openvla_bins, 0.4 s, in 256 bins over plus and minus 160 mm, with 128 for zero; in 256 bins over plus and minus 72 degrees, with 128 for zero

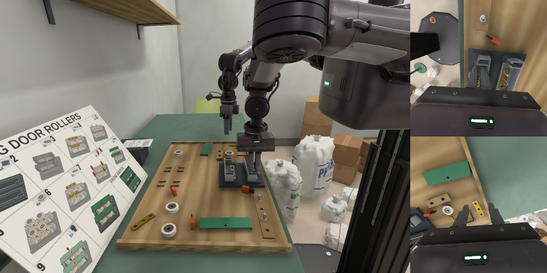R 103 -29 943, 4 93 36, 32 -35 88, 45. L 156 106 677, 4 93 36, -100 2 7, 6. Base. Camera 1221, -4 -93 -36

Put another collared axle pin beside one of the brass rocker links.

128 128 128 128 128 128 105 128 128 128 128 128 128 50 128 128 128
